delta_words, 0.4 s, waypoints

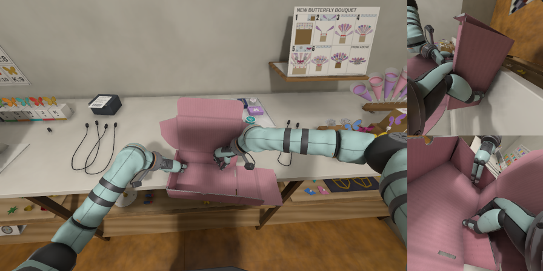R 73 521 363, 1 100 1, -95 1 31, 0, tips 26 32 104, 17 35 103, 4 35 100. L -100 530 347, 8 88 46, -100 5 8, 13, tips 10 -25 104, 17 -49 104, 4 -52 104. Base. Camera 1369, 1 70 71, 100 -1 0

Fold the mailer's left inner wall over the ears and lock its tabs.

R left 6 down 5 tipnear 1t493531483i498484491m500499500 L left 13 down 8 away 2 tipaway 1 ccw 2 tipright 1 close 12t504490497i500504499m500501500 B500500500
